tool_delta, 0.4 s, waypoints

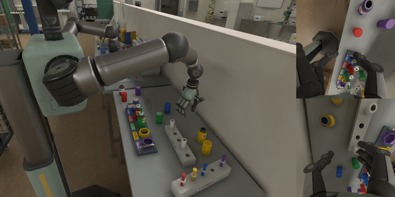R 228 543 827, -4 100 -1, -86 -4 -51, 62, tips 0 -41 145, 23 39 147, 0 39 147, -23 39 147. L -210 505 1167, 1 100 0, 90 -1 44, 37, tips 0 29 145, 23 -102 129, 0 -27 146, -23 -101 131. Base. Camera 721, 1 49 87, 100 -2 0

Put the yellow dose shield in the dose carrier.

R572450530499501499501t500500500i500500499m500501500r500501500 L500500500500500500501t500500500i500500500m500500500r500498498 B500500500
